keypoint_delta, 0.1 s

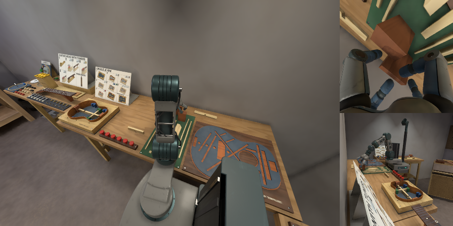R 61 603 715, 19 85 49, -93 0 36, 102, tips 0 -61 157, 21 0 125, 0 61 158, -21 0 124. Base. Head -69 43. Camera 694, 0 68 73, 100 0 0

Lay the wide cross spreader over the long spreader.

R500494500496500502504500499t500500500i500500500m500499500r500500501 B500500500 E500500
